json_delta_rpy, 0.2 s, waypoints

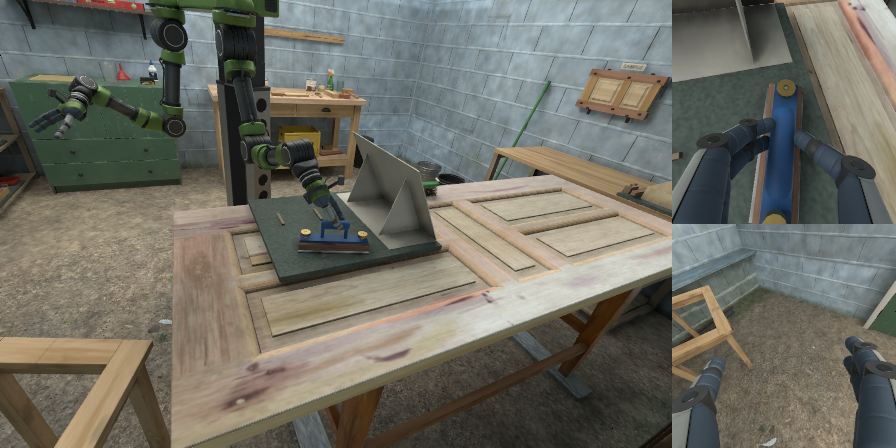R 596 -191 999, 83 12 -54, 14 -99 0, 126, tips 0 -75 146, 12 74 147, -12 74 147. L 223 837 908, -39 43 -82, 74 67 0, 19, tips 0 18 144, 12 -17 145, -12 -20 146. Base. Camera 899 1270 1373, -72 -47 -51, -59 80 10

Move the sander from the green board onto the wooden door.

{"right": {"position": {"x": 0.1, "y": -0.1, "z": 0.2}, "rotation": {"roll": 0.0, "pitch": -0.1, "yaw": 0.0}}, "left": {"position": {"x": 0.6, "y": 0.2, "z": 4.1}, "rotation": {"roll": 0.0, "pitch": -0.1, "yaw": -0.1}, "grip": 0.03, "thumb": {"thumb_x": 0.0, "thumb_y": -18.1, "thumb_z": -7.4}, "index": {"index_x": 0.0, "index_y": 14.0, "index_z": -5.1}, "middle": {"middle_x": 0.0, "middle_y": 19.0, "middle_z": -7.1}}, "base": {"forward": 0.1, "left": 0.1, "turn_left": 0.0}}
